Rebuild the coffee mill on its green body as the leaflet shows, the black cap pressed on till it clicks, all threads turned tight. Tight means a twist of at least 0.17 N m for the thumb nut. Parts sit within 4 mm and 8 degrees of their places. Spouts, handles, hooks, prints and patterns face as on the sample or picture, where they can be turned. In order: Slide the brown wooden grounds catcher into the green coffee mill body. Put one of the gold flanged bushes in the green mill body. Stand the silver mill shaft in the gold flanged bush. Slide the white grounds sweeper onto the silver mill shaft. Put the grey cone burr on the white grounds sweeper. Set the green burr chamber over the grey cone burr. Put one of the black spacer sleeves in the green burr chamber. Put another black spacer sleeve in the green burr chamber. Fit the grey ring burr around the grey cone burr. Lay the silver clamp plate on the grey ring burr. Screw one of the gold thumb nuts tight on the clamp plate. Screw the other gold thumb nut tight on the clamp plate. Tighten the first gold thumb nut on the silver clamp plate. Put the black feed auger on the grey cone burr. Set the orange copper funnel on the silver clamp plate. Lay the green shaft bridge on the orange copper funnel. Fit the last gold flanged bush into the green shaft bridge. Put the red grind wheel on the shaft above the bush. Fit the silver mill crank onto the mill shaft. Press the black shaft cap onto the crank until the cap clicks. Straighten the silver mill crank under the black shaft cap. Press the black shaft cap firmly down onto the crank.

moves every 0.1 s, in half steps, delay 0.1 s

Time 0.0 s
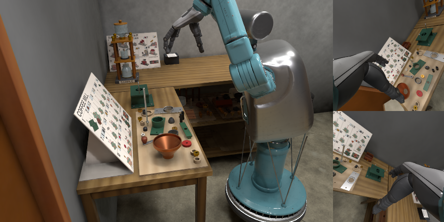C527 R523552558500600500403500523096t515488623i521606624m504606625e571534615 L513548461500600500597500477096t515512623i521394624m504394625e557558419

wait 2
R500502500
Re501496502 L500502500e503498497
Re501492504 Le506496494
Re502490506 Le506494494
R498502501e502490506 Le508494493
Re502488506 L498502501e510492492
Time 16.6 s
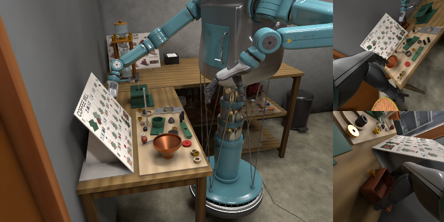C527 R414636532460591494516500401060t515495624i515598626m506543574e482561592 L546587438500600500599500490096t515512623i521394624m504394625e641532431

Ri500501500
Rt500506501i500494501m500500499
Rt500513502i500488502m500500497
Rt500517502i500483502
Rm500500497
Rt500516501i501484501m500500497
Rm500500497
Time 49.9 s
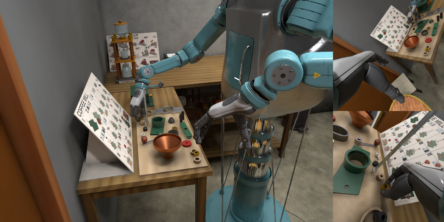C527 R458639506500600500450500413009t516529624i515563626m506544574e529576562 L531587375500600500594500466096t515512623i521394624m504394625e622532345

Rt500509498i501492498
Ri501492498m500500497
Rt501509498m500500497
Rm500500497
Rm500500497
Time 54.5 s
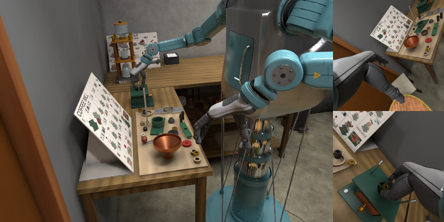C527 R451622570500600499406500465013t515527624i515565625m506545563e543560589 L531587375500600500594500466096t515512623i521394624m504394625e622532345

R500492500m500500506
R500484500m500500506
R498480501m500500506
R498480501m500499505
hold
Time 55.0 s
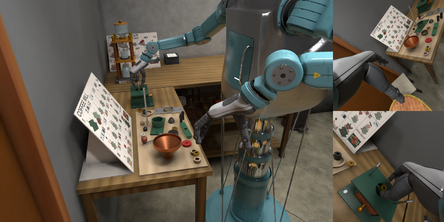C527 R451619570500600499406500465015t515526624i516568625m507544571e543559590 L531587375500600500594500466096t515512623i521394624m504394625e622532345

R500496500m500500502
hold
Rm500500501
hold
Rt500504500i500495500
hold
R500500500502500499500t500504500i500495500
Rt500504500i500495500
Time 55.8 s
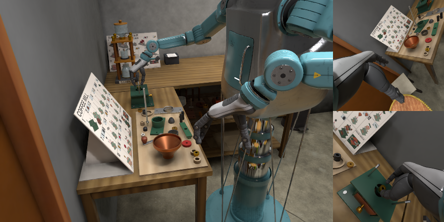C527 R451618570500600499406500465011t515528624i516565626m507543574e543559591 L531587375500600500594500466096t515512623i521394624m504394625e622532345

Ri500495500
Rt500503500i500494500
R500502500t500504500i501494500
R500508500i501494500
R499514498t500504500i501494500
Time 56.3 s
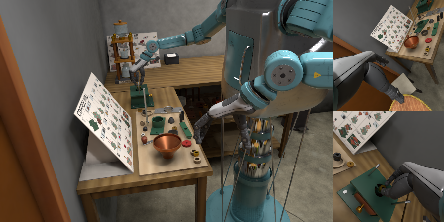C527 R451618570501600500406500465002t515533624i516557626m507543574e543559591 L531587375500600500594500466096t515512623i521394624m504394625e622532345

R499516498t500504500i501495499
R500516500t500504500i500499499
R503520501500500500500t499500500i500498500
R503522501t500504498i500494498
R503524501t501508497i502490497m500500497
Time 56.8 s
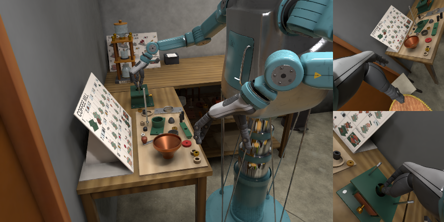C527 R451621570500600499406500465000t515536625i517553626m507543574e542560589 L531587375500600500594500466096t515512623i521394624m504394625e622532345

R504526501t501510497i502488496
R505528502m500500497
R507532502m500500497
R507538502m500500497
R508542504
